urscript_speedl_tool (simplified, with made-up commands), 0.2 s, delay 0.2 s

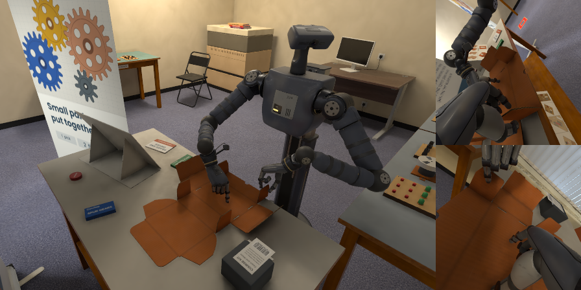R 34 744 886, -1 100 -1, 58 0 -82, 62, tips 15 -6 124, 15 98 126, 7 44 65, -10 41 58, -22 41 53. L 225 688 866, -25 94 -24, 80 6 -60, 14, tips 15 -27 124, 15 -67 125, 6 -43 74, -10 -40 66, -21 -39 59. Base. Camera 1559, 1 49 87, 100 -3 0

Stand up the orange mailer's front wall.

right: speedl(in_tool([0.000, 0.000, 0.000, 0.00, 0.00, 0.00]), a=5)
right: rq_move(128)
right: set_thumb([0.000, 0.000, 0.000])
right: set_index([0.000, 0.000, 0.000])
right: set_middle([0.000, 0.000, 0.000])
right: set_ring([0.000, 0.000, 0.000])
right: set_little([0.000, 0.000, 0.000])
left: speedl(in_tool([-0.001, -0.003, 0.000, 0.00, 0.00, 0.00]), a=5)
left: rq_move(242)
left: set_thumb([-0.005, -0.012, 0.000])
left: set_index([0.000, 0.015, 0.000])
left: set_middle([0.000, 0.000, 0.000])
left: set_ring([0.000, 0.000, 0.000])
left: set_little([0.000, 0.000, 0.000])
set_base([0.000, 0.000, 0.00])
